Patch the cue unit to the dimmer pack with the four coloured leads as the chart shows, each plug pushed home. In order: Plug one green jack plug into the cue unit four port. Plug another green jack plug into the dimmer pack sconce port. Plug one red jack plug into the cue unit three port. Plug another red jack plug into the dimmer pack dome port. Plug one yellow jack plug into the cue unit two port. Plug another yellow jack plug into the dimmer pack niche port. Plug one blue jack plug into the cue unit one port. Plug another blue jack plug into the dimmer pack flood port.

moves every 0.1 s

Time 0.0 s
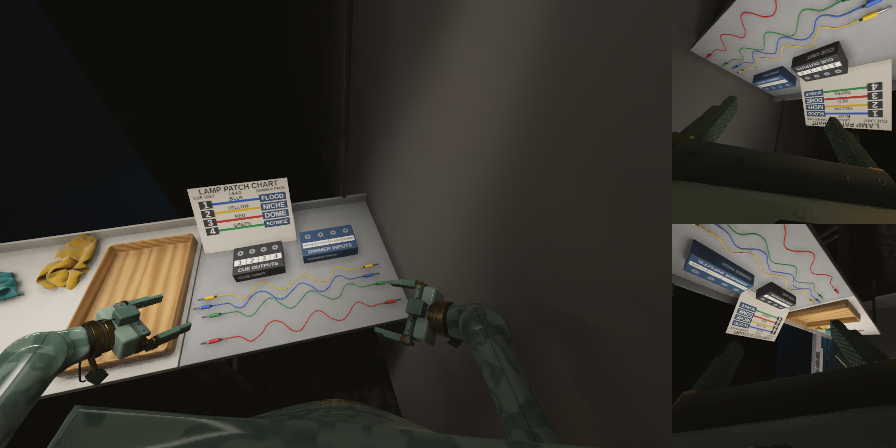C548 R530645317434559546462526411110e574612219 L401645314543565563418498558110e392592211 E504547

hold
B502501501
B505503504
B511506509
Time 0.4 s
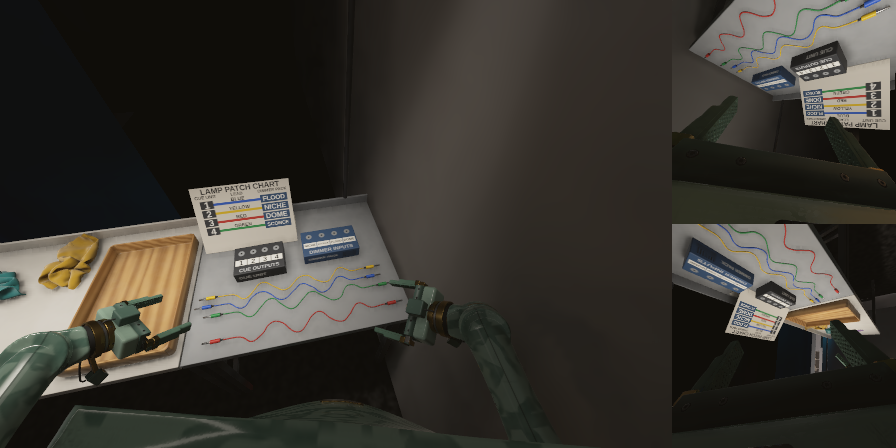C548 R530644317434559546462526411110e574612219 L401645315543565563418498558110e392592211 E504547

B517509514
B522512518
B526514521
B530517524
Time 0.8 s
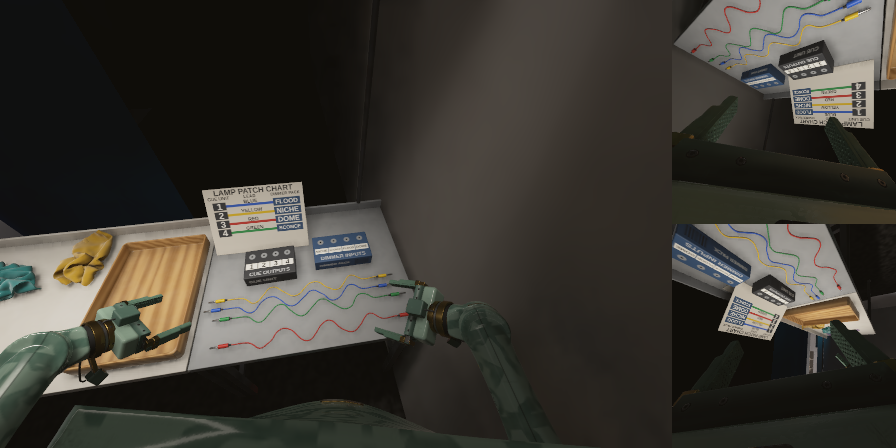C548 R530645317434559546462526411110e574612217 L401645314543565563418498558110e393592210 E504547

B533519527
B535520529
B536520530
B536520530
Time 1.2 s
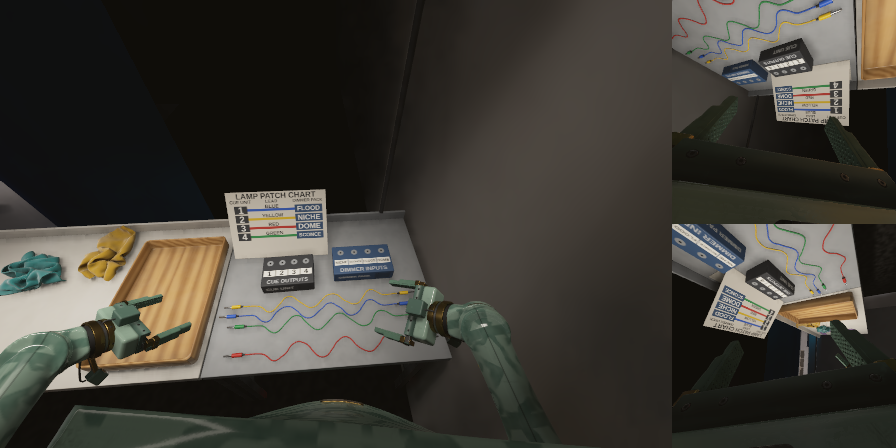C548 R530645317434559546462526411110e575612216 L401645314543565563418498558110e393592210 E504547

B536520529
B534519527
B532518526
B528516523
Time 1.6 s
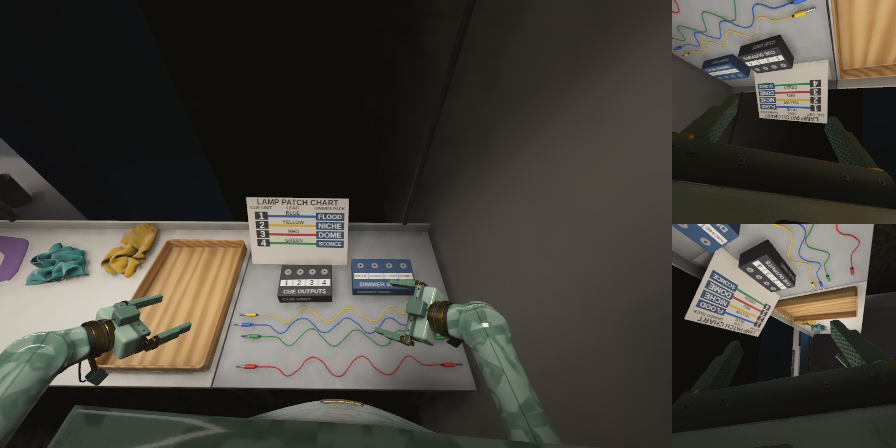C548 R530645316434559546462526411110e575612217 L401645314543565563418498558110e393592210 E504547

B524513520
B519510516
B514508511
B509505506
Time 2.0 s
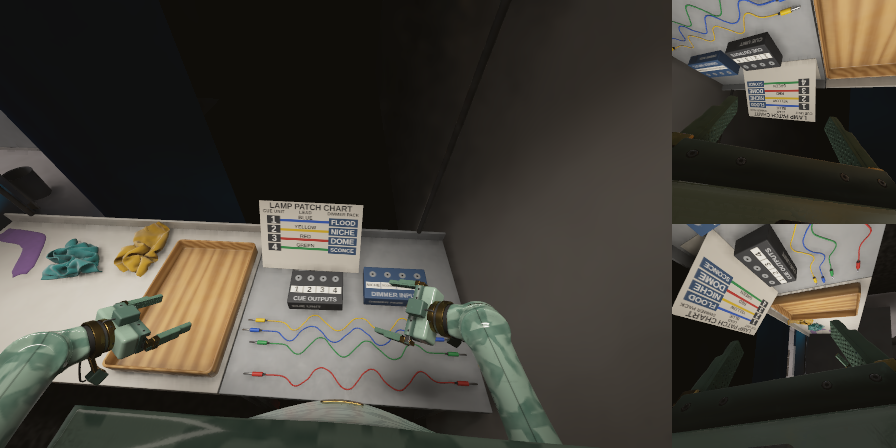C548 R530645316434560546462526411110e574612218 L401645314543565563418498558110e392592210 E504547

hold
hold
hold
hold
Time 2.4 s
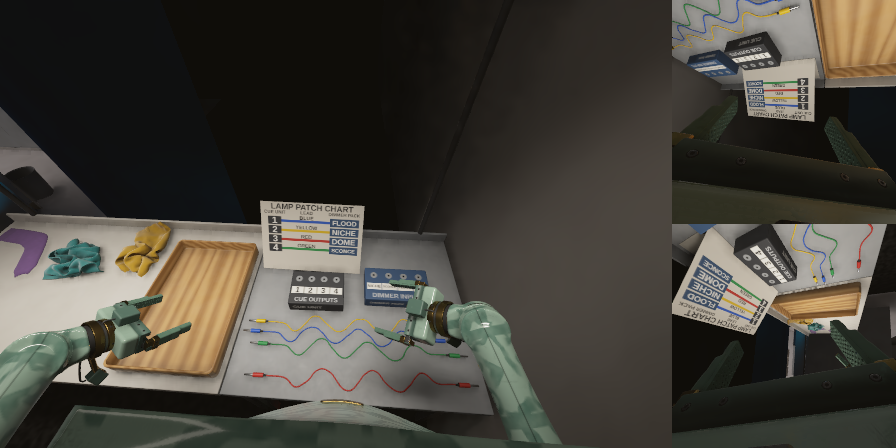C548 R530645317434559546462526411110e574612219 L401645314543565563418498558110e392592211 E504547

hold
hold
hold
L502500500501502502500
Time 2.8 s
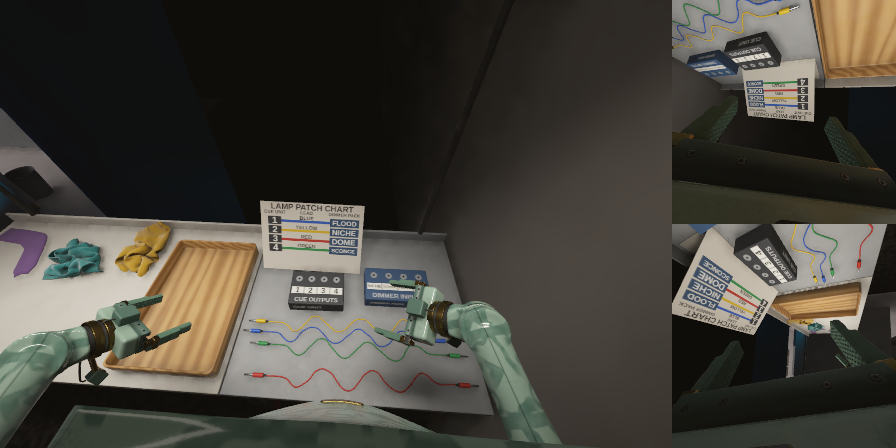C548 R530645317434559546462526411110e574612219 L401645314543565563418498558110e392592210 E504547

L504502501502505505500
L507505503504508508500
L510508505505512512500
L514510507507517516500e507509510
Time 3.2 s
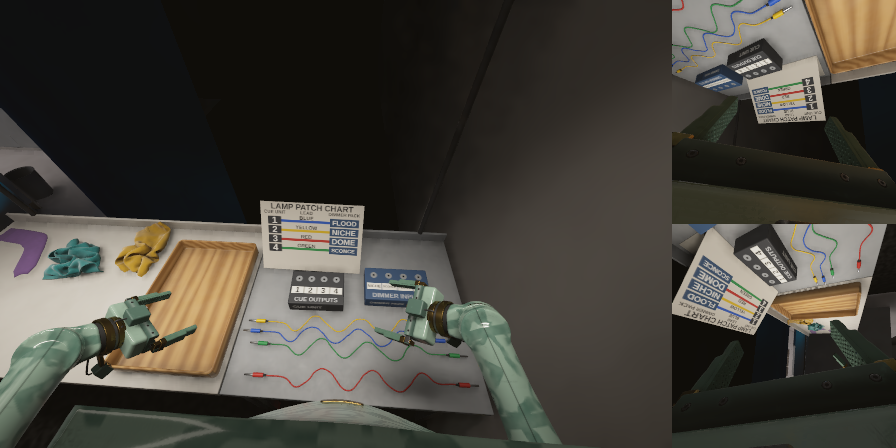C548 R530645317434559546462526411110e574612219 L404648316543567561429484568110e393594212 E504547

L518511509508522520500e509512513
L522513509510527523500e510513515
L524514511511532527500e510513518
L525516513512536531500e512513521
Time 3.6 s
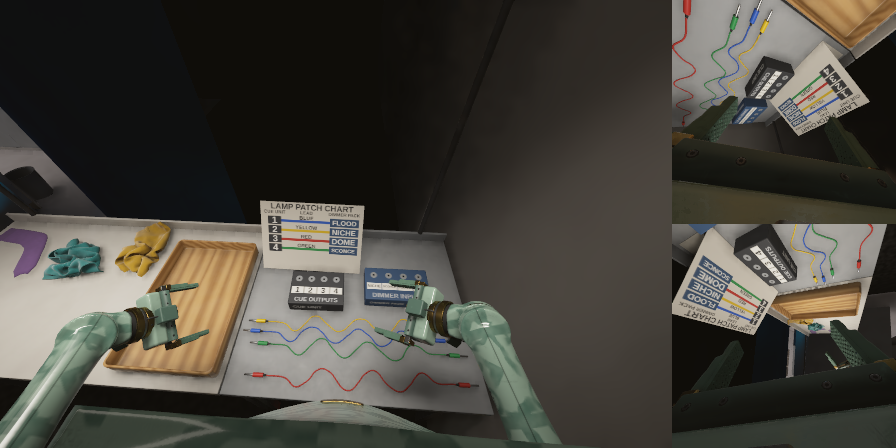C548 R530645317434559546462526411110e574612219 L413654320541574554473454584110e397599218 E504547

L526515516513541534500e514514524
L527513519514545537500e515514527
L526509522514548539500e516513530
L524505525514550541500e518511532
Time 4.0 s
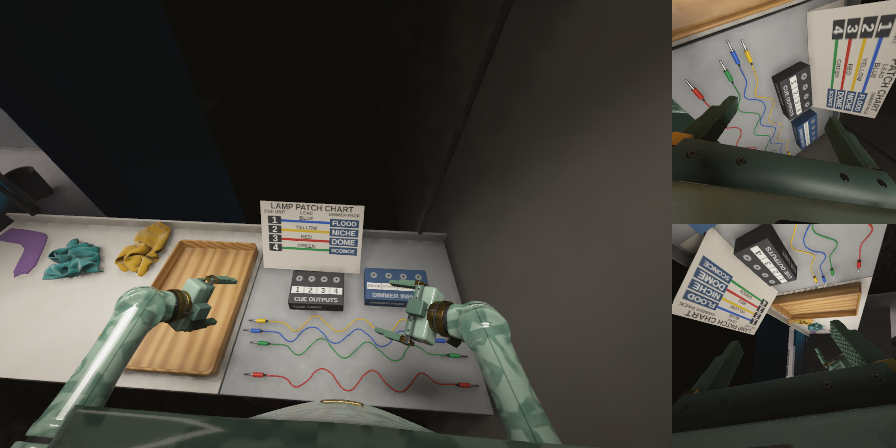C548 R530645317434559546462526411110e574612219 L424659329531584545555445563110e403605230 E504547

L521502527513552543500e519510533
L515499527511552544500e521509532
L508498524507551544500e523508530
L503498520503549544500e525507526
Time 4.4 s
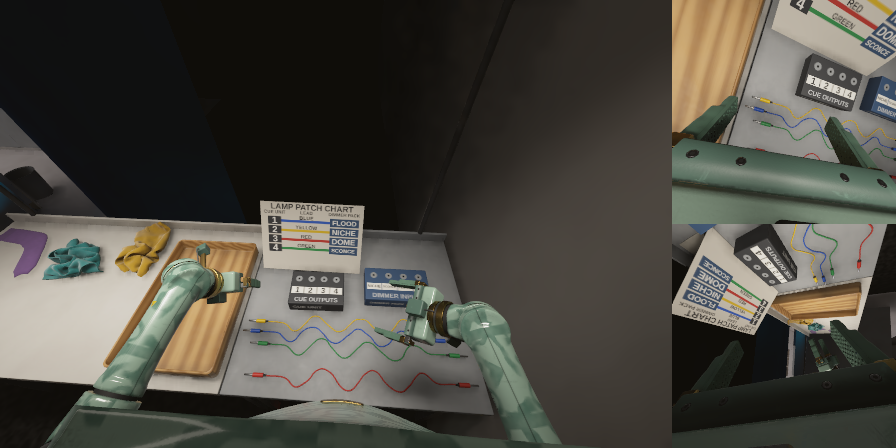C548 R530645317434559546462526411110e574612219 L430659339508590542600494495110e412608243 E504547

L497499515498546544500e527506523
L493498510492543543500e529505520
L492497506488541541500e529504518
L493494504485538538500e529503516
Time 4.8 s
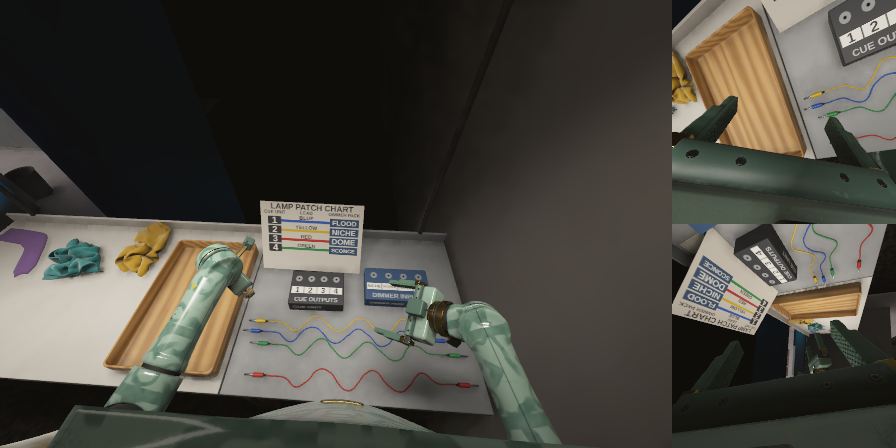C548 R530645317434559546462526411110e574612219 L427658343480591537572539443110e423610252 E504547

L494490502482535536500e528501515
L495486502480532534500e527499515
L497483502479529531500e525499514
L499481502480525527500e523498512
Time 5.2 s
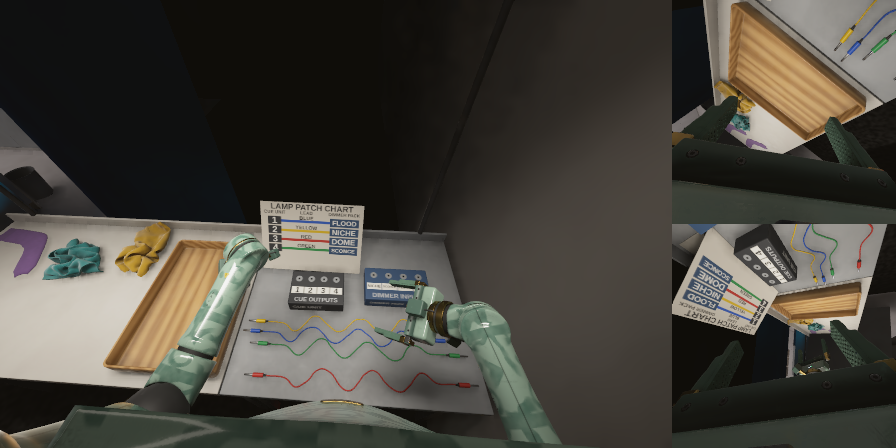C548 R530645317434559546462526411110e574612219 L425651345450582529508537408110e434610258 E504547

L500480501481521524500e521498510
L500480501482518521500e518497509
L501482501484515518500e515497508
L501484501487512514500e512497506
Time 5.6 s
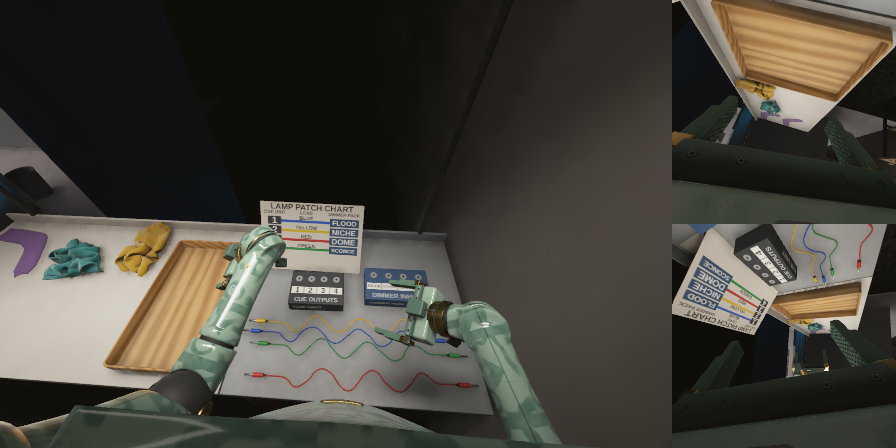C548 R530645317434559546462526411110e574612219 L426644345434571524477511403110e441609262 E504547

L501487500490508511500e510498505
L501491500493505508500e507499503
L501495500496503504500
hold
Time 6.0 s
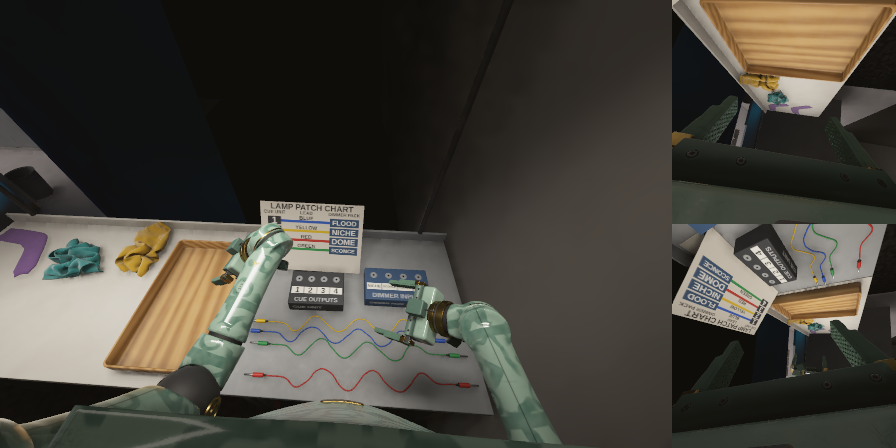C548 R530645317434559546462526411110e574612219 L426640345429567523469500405110e444609263 E504547

hold
hold
hold
R501501501502498497500
R503503502505495494500
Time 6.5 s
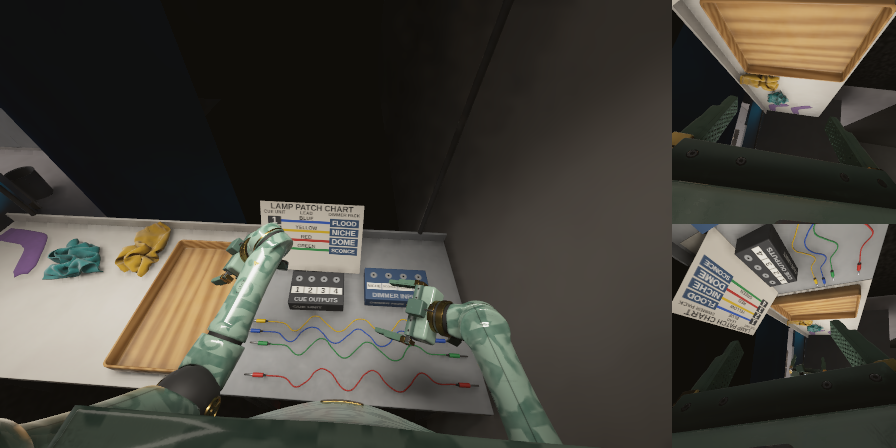C548 R530645317435560546464529411110e574612219 L426640345429567523469500405110e444609264 E504547

R505505503507492490500e498500504
R507507505510490486500e496501506
R508509507512486482500e496501508
R510510508514483479500e498501510
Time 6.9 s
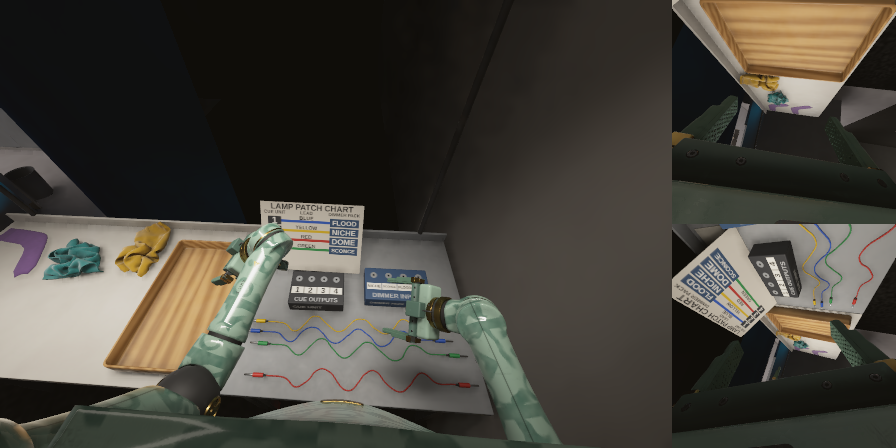C548 R533648319441567544488547413110e573612222 L426640345429567523469500405110e444609264 E504547

R513510509516480476500e497501511
R516511510517476473500e497501512
R519512511517473469500e497501514
R522512513516470467500e496501516
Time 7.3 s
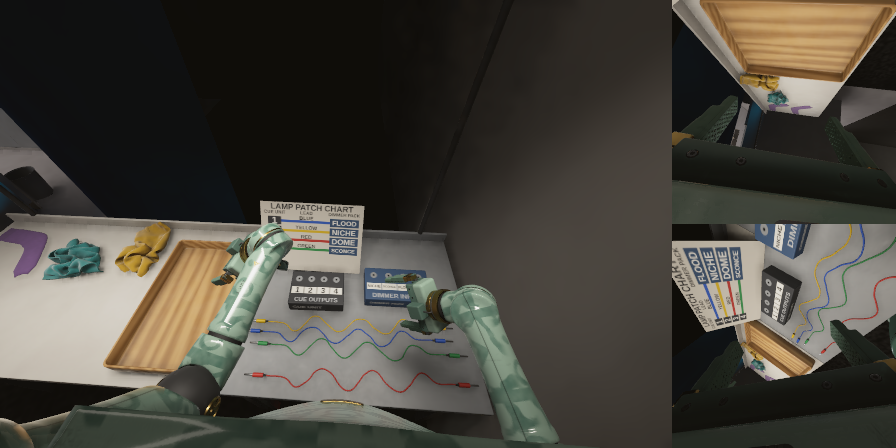C548 R541653324455578543540561431110e572613227 L426640345429567523469500405110e444608263 E504547

R524511513515467465500e496501516
R527510513513465463500e495500517
R529509512511462461500e495499517
R531507511507460460500e494499517
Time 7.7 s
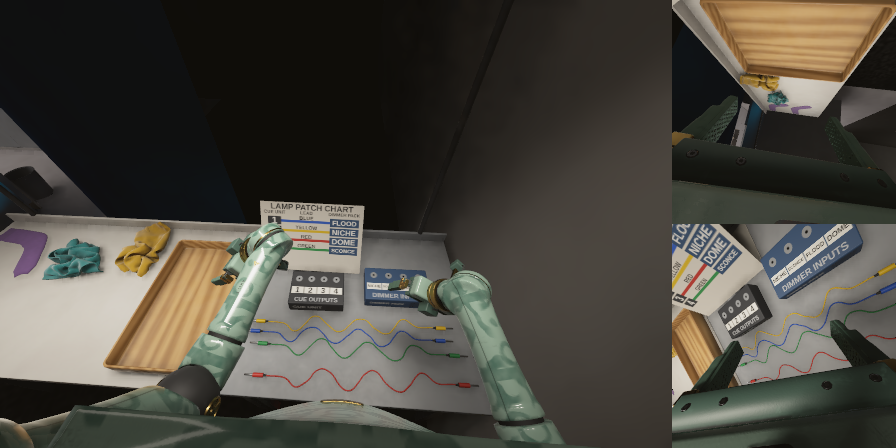C548 R552658329479589540592532477110e571613234 L426640345430567523469500405110e444609263 E504547

R534505510503459459500e494499518
R535502509499459459500e493499518
R536500507495458459500e493498517
R536496505490459461500e493497517
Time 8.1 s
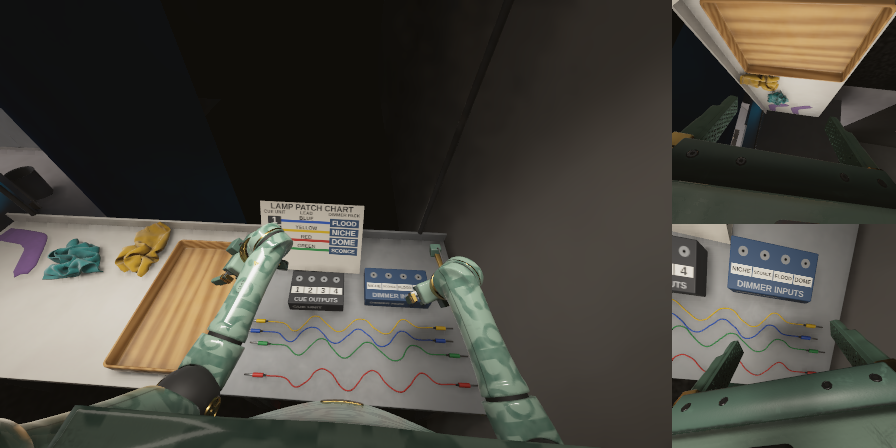C548 R567659332511593534590476536110e569612241 L426640345430567523469500405110e444609263 E504547

R536492504486461462500e493497516
R534489503484463464500e493497515
R532486502481466466500e493497514
R529483502479469469500e493497514
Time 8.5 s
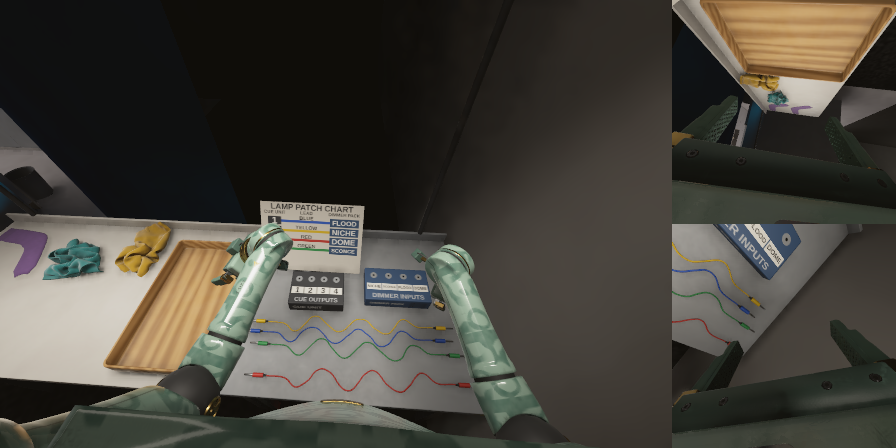C548 R581654334542587525541458581110e567611247 L426641345429567523469500405110e444608263 E504547

R526482501478472472500e494497513
R522481501479476475500e495497511
R519481500480480478500e495497510
R516482500482484481500e495498509
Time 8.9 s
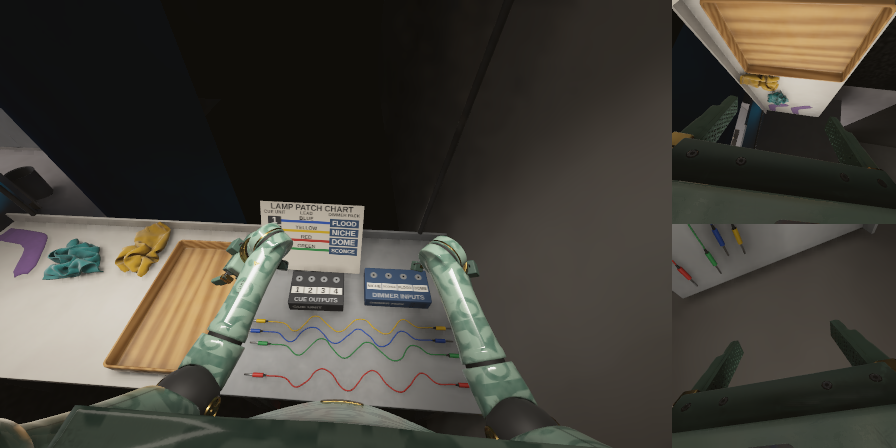C548 R590646334563576517499479598110e565609252 L426640345429567523469500405110e444609263 E504547

R513484500484487485500e496498507
R509486500486490488500e497498506
R507490499489493491500e498498504
R504493500494495494500e499499503
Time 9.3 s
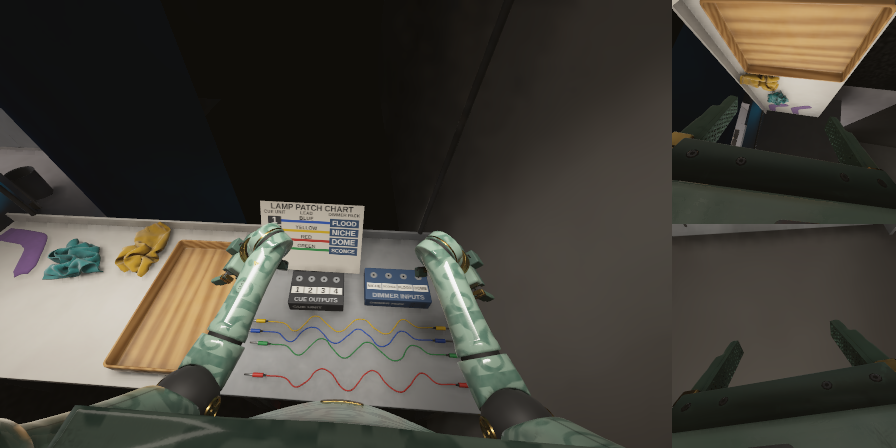C548 R594641334572568513483499599110e563609255 L426640345430567523469500405110e444609263 E504547

R502496500497498497500
hold
hold
hold
R500501500 L500501499
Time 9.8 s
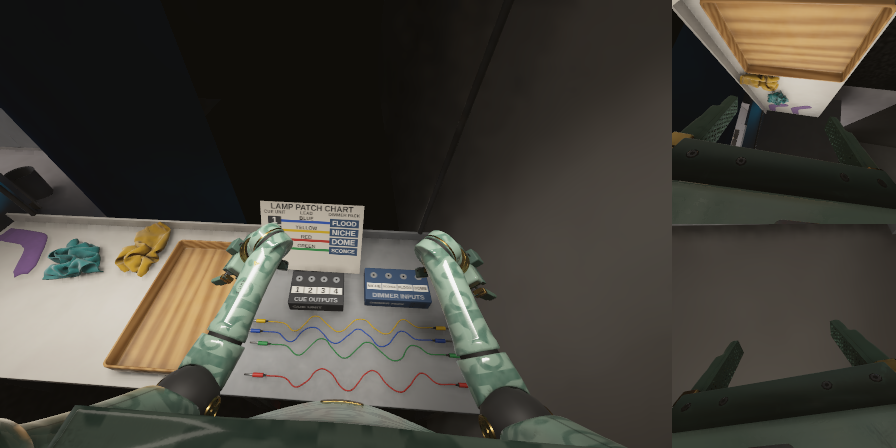C548 R594641334573567513482500598110e563608255 L426640345430567523469500405110e444608263 E504547

R500504499e498505499 L500504499e500504500
R500508499e497510499 L500509500e500510500
R500514499e496516499 L500514500e500515500
R500518500e496519499 L500518500e500519500
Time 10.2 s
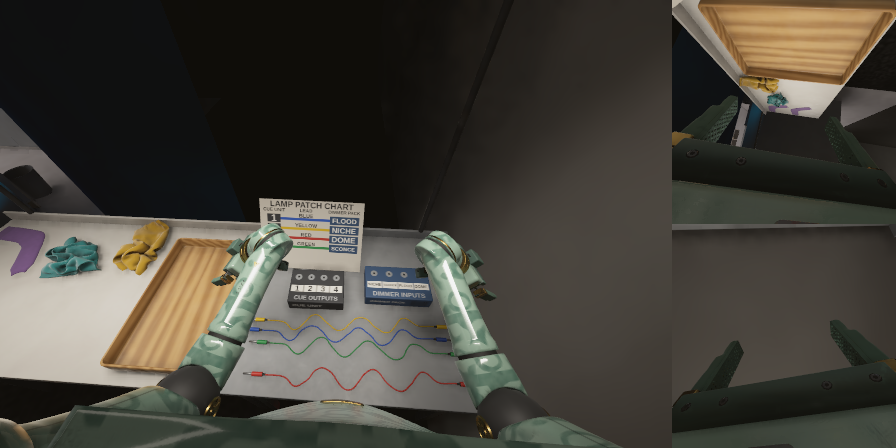C548 R594641334573567513482500598110e562608255 L426641345430567523469500405110e444608263 E504547

R500522500e496522499 L500522500e500521500
R500526500e497523499 L500526500e500522500
R500527500e497522499 L500526499e499522500
R500524500e498522499 L500523499e499522500
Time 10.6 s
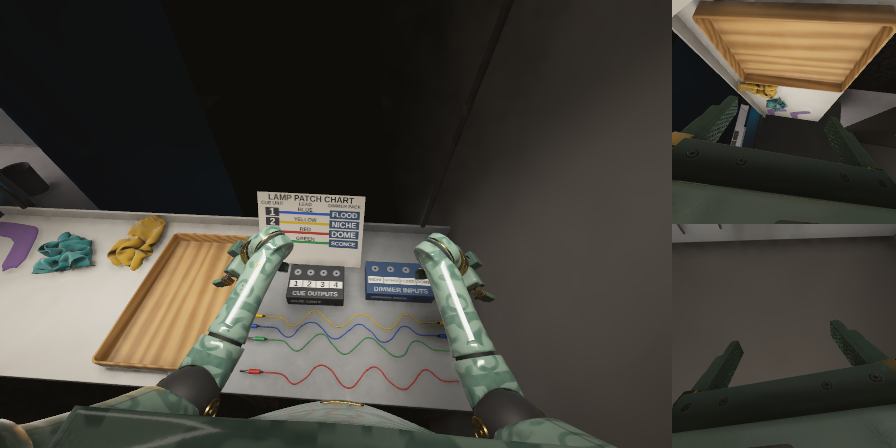C548 R594643334573567513482500598110e561608255 L426642345429567523470500405110e444607263 E504547

R500521500e498522499 L500521500e500522500
R500520499e498522499 L500521500e501522500
R500521499e498522499 L500522500e500522500
R500521500e498522500 L500520499e500522500
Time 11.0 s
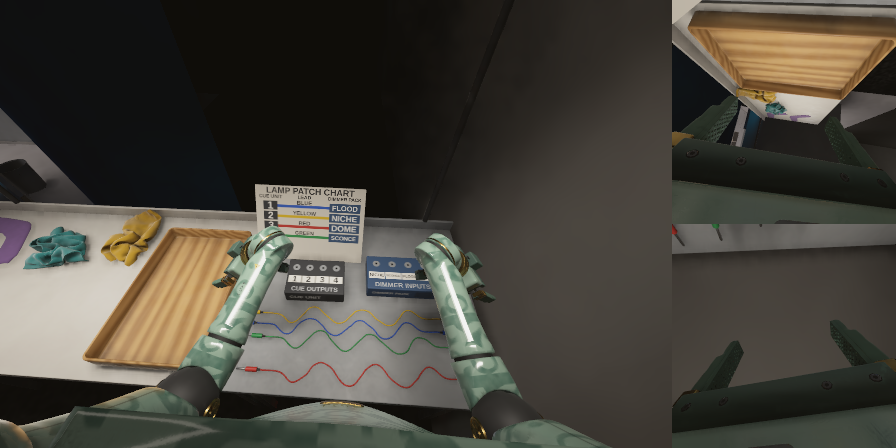C548 R594642333573567513482500598110e560608254 L426642345429567523469500405110e444608263 E504547

R500522500e498522500 L500521500e500522500
R500520500e498522500 L500521500e500522500
R500521499e498522499 L500522500e500522500
R500521500e498522499 L500520499e500522500
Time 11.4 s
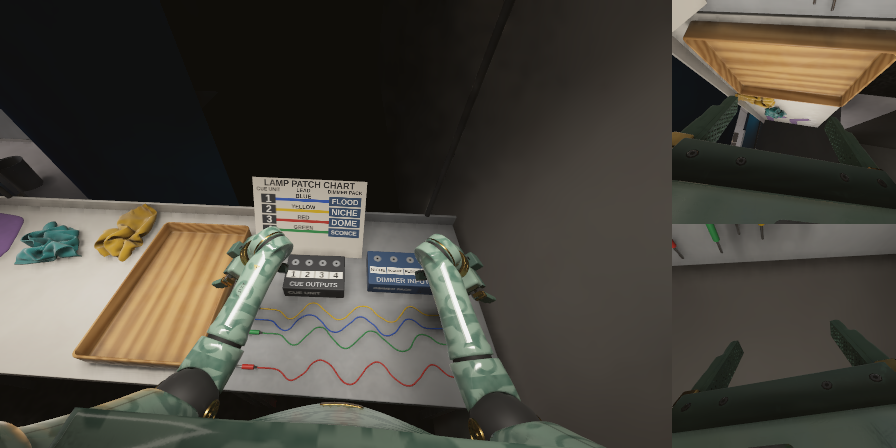C548 R594642333573567513482500598110e559608254 L426642344429567523469500405110e444608262 E504547

R500522500e498522500 L500522499e500522500
R500521500e498522500 L500521500e500522500
R499521499e498522499 L500521500e500522500
R499521499e498522499 L500521500e500522500
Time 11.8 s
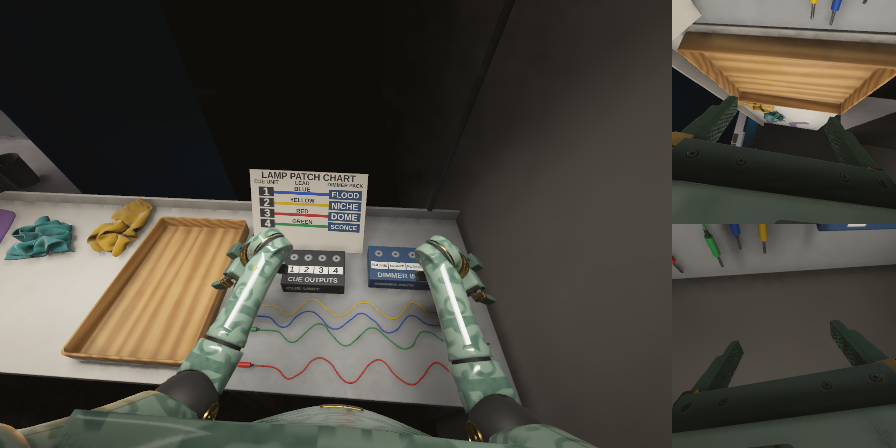C548 R594643332573567513482500598110e558608253 L426642344430567523469500405110e444608262 E504547

R500521499e498522500 L500521499e500522500
R500521500e498522500 L500521499e500522500
R500520500e498522500 L500520500e500522500
R500520500e497522500 L500520500e500522500
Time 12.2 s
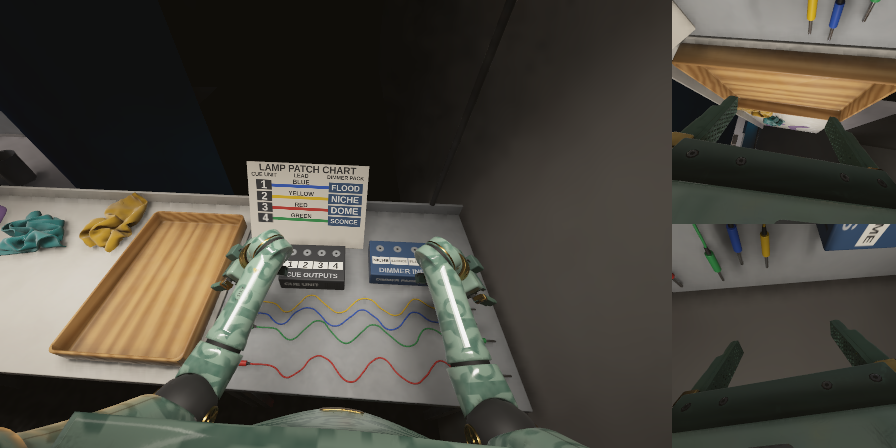C548 R594642331573567513482500598110e557608252 L426642343430567523469500405110e444608261 E504547

R500521500e497522500 L499520500e500522500
R500520500e497522500 L500520499e500522500
R500520499e497522499 L500520499e500522500
R500518499e497522499 L500519500e501522500
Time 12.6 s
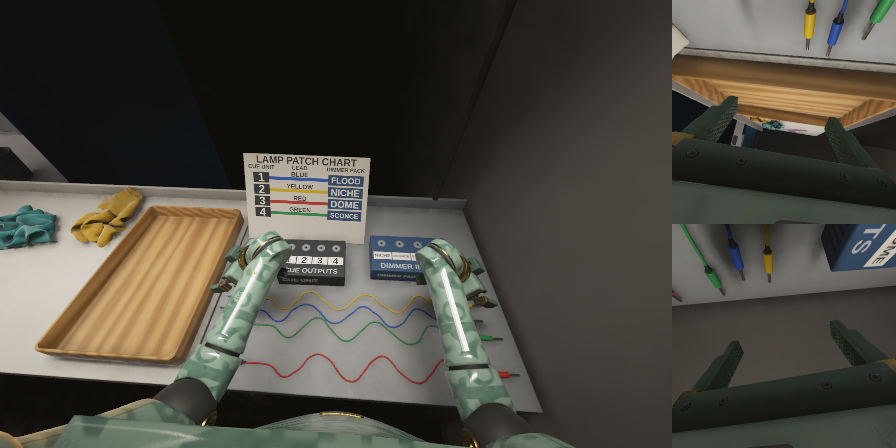C548 R594642330573567513482500598110e556609250 L426642341429567523469500405110e444609259 E504547

R500515500e496522500 L500515500e501522500
R500509500e495516501 L500509500e501517500
R500504500e496508500 L500504500
hold
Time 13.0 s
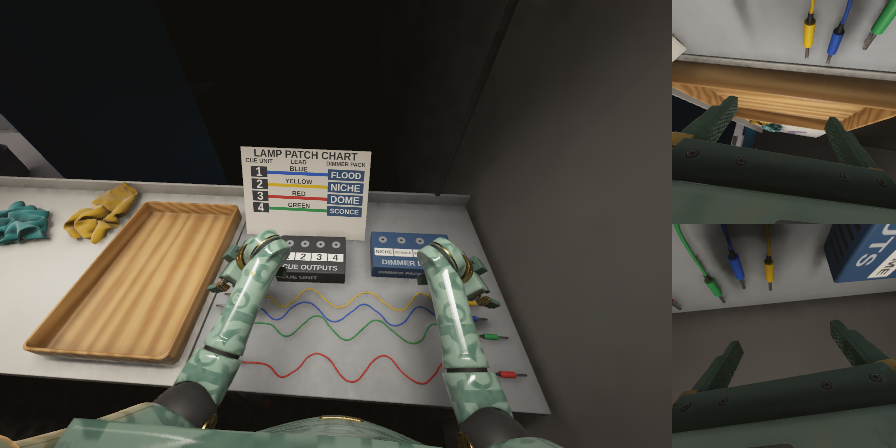C548 R594640329573567513482500598110e554610249 L426640340430567523469500405110e444610258 E504547

hold
hold
hold
E498504
E487519
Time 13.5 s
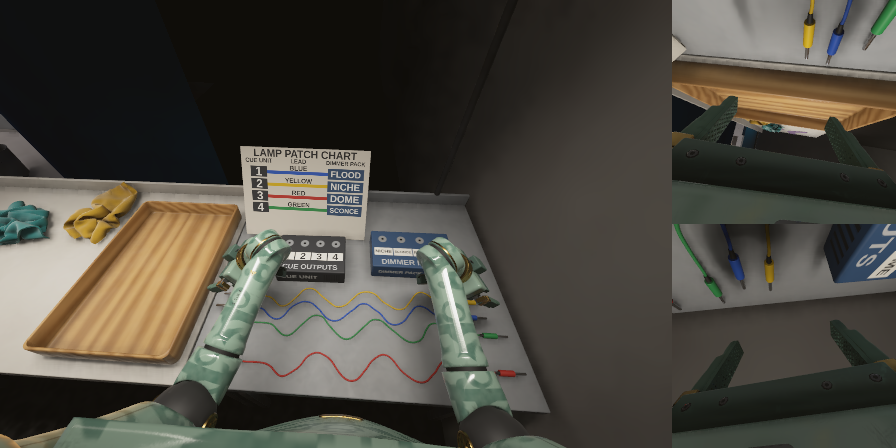C548 R593640329573567513482500598110e554610250 L425640340429567522470500405110e444610258 E503548

E474539
E467550
E472541
hold
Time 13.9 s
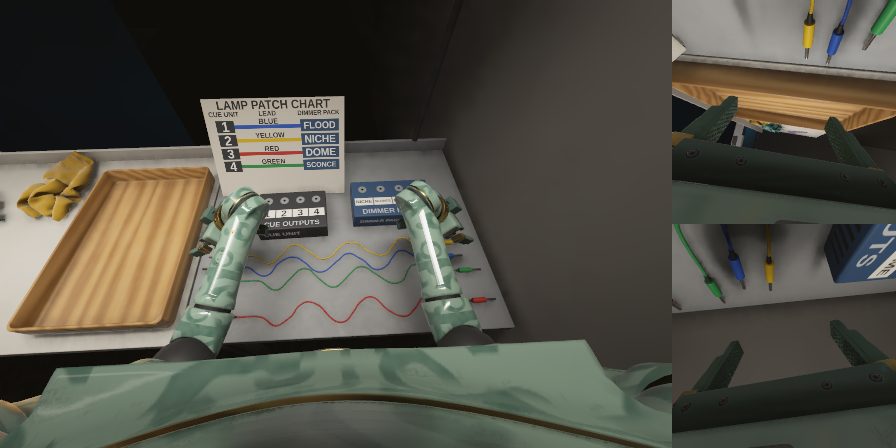C558 R581637343571567522471500596110e551606259 L413637334427567514481500402110e441606255 E497558

hold
hold
hold
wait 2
R502502490500502500476 L507502491500498500477
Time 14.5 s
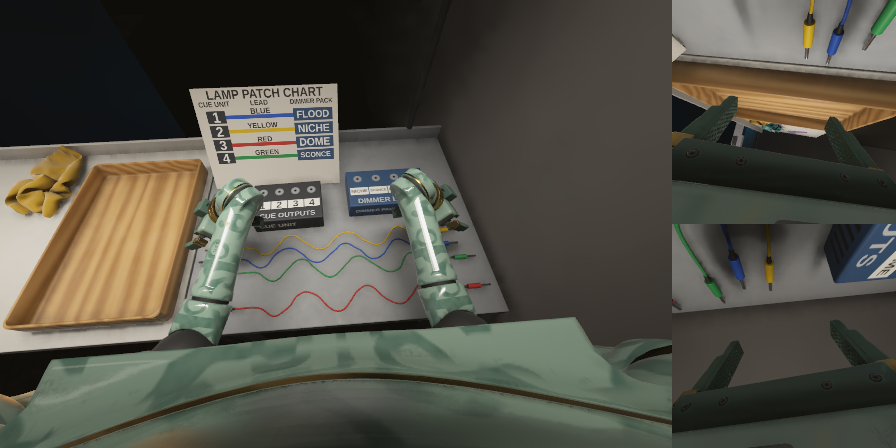C559 R579636344571567523469500595110e551606260 L411636333427567513483500402110e441606254 E496559

R504504482500503500500 L512503484500497500500
R504503485 L510502487e500502492
L504501495e486500500
Le480499505
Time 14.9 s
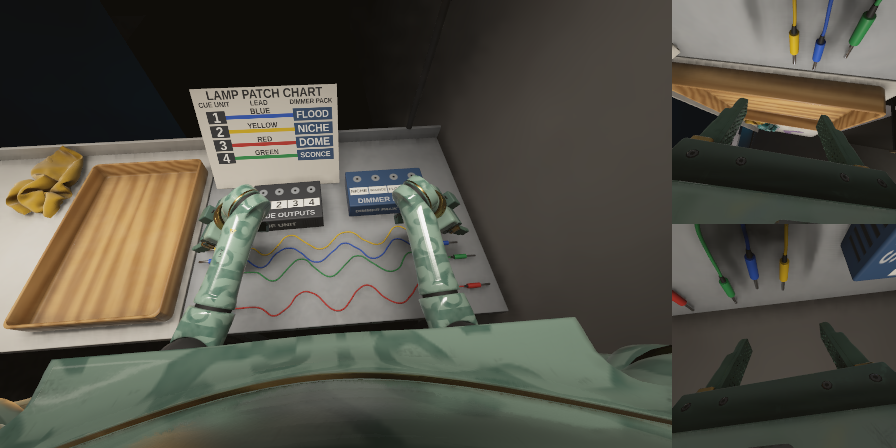C559 R580638340571567521471500596086e550607256 L415637329427567511485500401087e440607252 E496559

R501502495500502501460 L503502495500498499460e487500501
R505505479500505501460e502503486 L514504481500495499460e505502491
R508510465500507502484e506505476 L525508468499492498484
R510516459500509502500e508505472 L531515461499491498500
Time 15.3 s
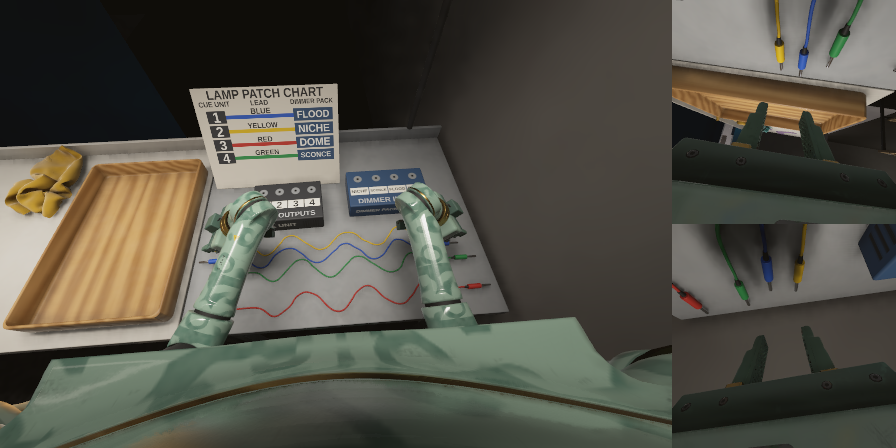C559 R582640332571568517477500597040e552608251 L420639321427568506491500400041e441608248 E496559

R509523464499509502500e506504477 L527522465500490498500e521503480
R506529477499508501500 L518530476500491499500e509501491
R502530489499507501500 L509532488499492499500
R500525497500505501500 L503528496499495499500
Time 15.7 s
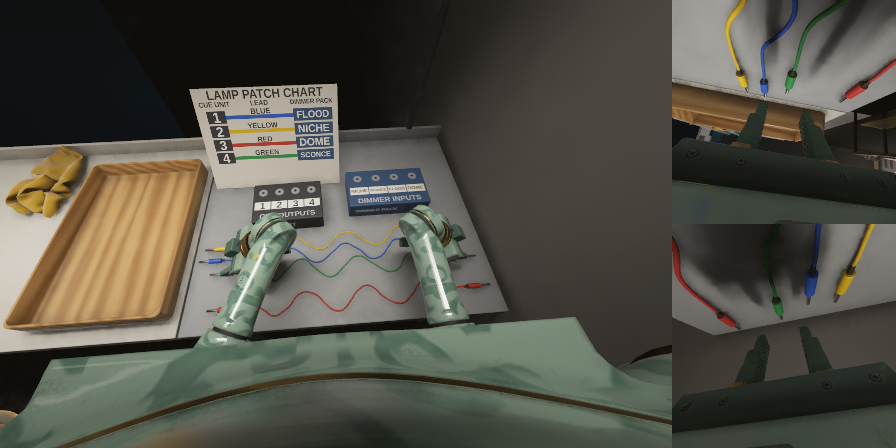C559 R584651322571570508489500599040e553609245 L428651311428569497504500400041e447608243 E496559

R499517499500503501500 L501519499500497499500
hold
L500502499
R500500500500500500500
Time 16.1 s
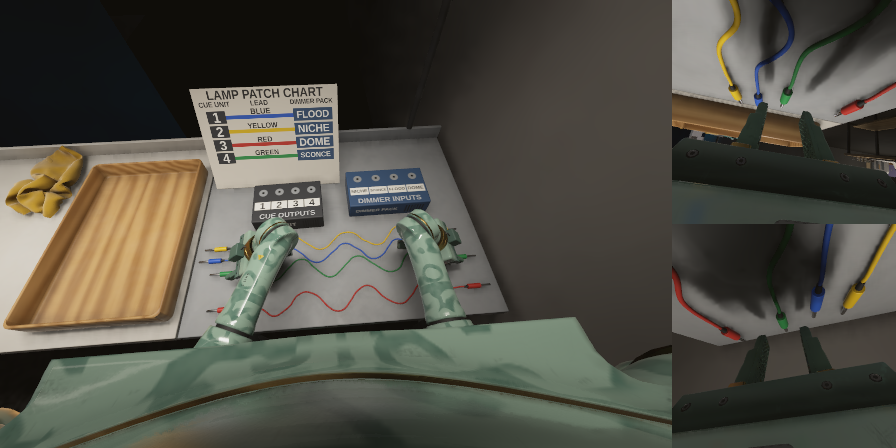C559 R584655321571570506491500600040e553609246 L428656311429570495507500400041e447608244 E496559

hold
hold
R506503501500501500488 L494504500500500500487
R511508501 L489509499
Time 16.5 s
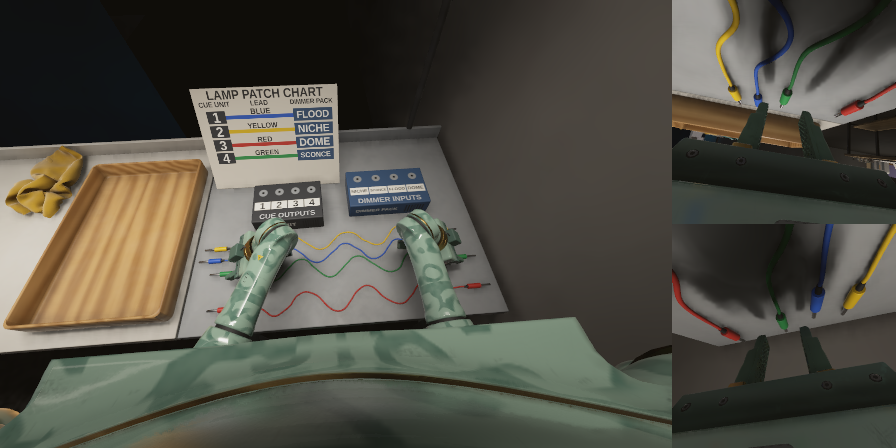C559 R585656321571570506492500600038e553609247 L427656311429570495506500400028e446608244 E496559

R513511501500501500500 L487512499
R511512500 L489512500
R508511500 L491512500
R505510500 L494511499
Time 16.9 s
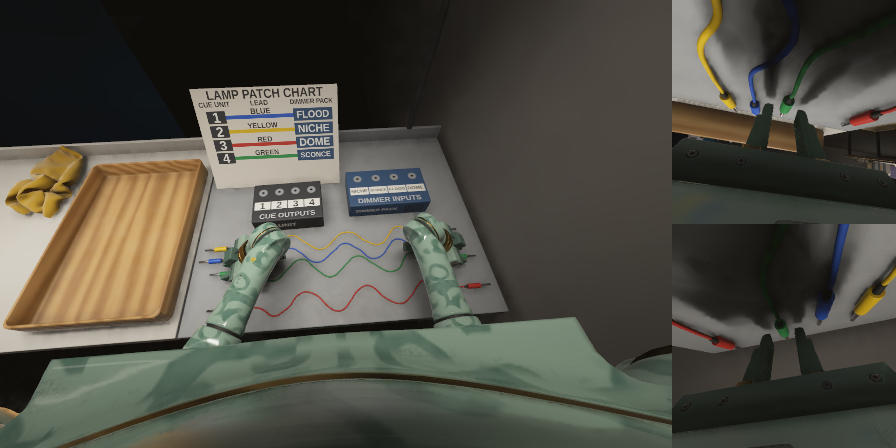C559 R590661322571570505493500600028e557609248 L423661310429570495507500400028e442608245 E496559

R503508500 L497508499
R502506500 L499505500
L500503500
hold
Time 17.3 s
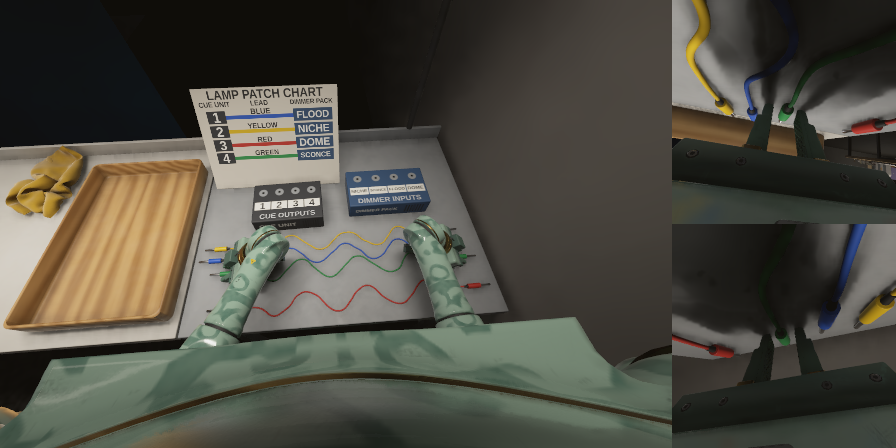C559 R590664322571570505493500600028e558609249 L422664310428570495507500400027e441608245 E496559

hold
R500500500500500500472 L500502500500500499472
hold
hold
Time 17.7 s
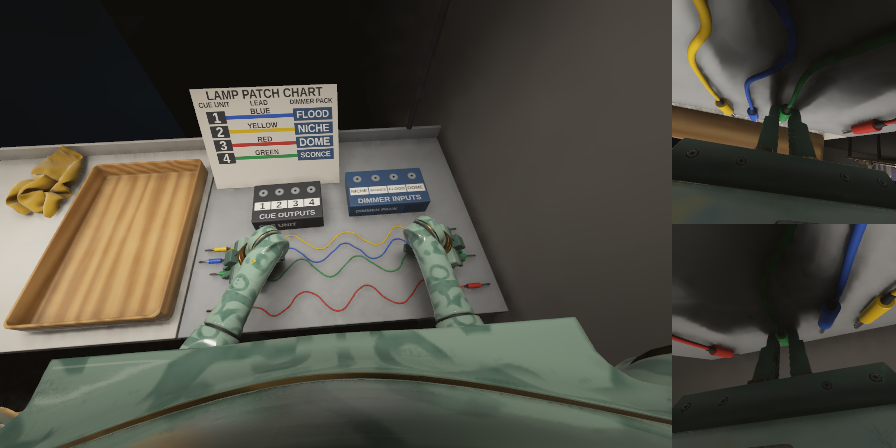C559 R590664322571570505493500600012e558609249 L422664310429570496507500400012e441608245 E496559

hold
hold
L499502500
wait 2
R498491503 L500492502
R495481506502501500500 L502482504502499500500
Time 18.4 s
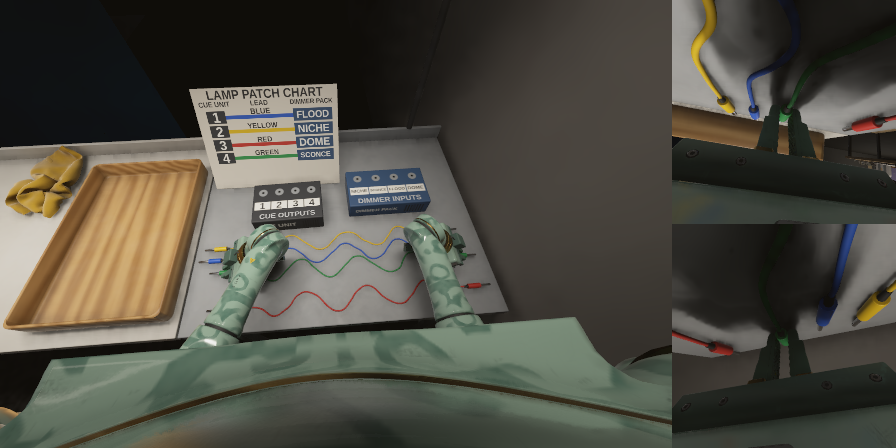C559 R590661323571570505493500600012e557609248 L422662311429570496507500400012e441608245 E496559

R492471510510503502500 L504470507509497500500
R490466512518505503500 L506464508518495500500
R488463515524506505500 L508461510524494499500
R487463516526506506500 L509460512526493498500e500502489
